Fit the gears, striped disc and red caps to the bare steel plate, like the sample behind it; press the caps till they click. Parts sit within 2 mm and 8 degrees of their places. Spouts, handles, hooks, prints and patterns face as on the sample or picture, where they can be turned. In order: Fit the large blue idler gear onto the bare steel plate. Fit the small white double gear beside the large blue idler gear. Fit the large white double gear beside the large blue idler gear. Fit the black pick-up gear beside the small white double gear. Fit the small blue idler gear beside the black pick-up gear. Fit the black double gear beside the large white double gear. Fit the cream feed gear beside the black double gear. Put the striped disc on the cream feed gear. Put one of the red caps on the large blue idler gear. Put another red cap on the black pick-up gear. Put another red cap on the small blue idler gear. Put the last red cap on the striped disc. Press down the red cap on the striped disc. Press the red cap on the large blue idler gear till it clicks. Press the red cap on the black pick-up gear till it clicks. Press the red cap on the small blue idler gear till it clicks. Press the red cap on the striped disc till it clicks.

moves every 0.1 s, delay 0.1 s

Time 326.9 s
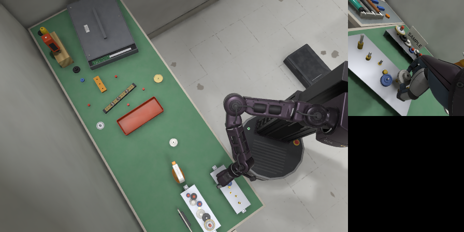C575 R556829255500600500423500436020t513517591i514560592m505537554r492536548l482535544e560758331

R501506500
R501505500
R501507500
R501509500
R501509500
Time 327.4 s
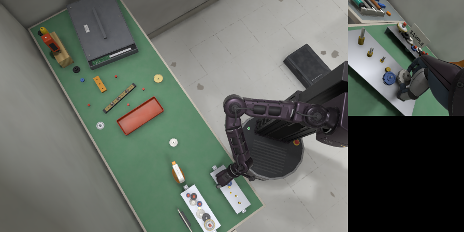C575 R556833255500600500423500436020t514517591i514560592m505537554r492536548l482535544e559759329

R501508500
hold
R501501500
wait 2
Rt499501499i500497499
R501499500t500499500i500499500
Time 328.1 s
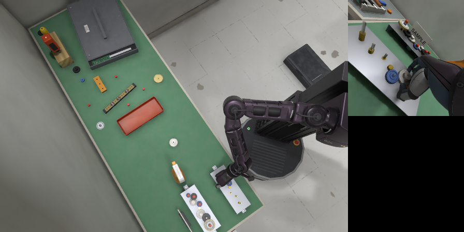C575 R556836255500600500423500436020t514517591i514560592m505537554r492536548l482535544e559760328

R501498500t500498500i500502500
R501496500t500496500i500504500
R501490500t499492501i499511501m500500502r500500501l500500501
R499484501500501500500t499492502m500499505r500500503l500500502
R491478508500505500500t499495501i499506501m500499506l500500503
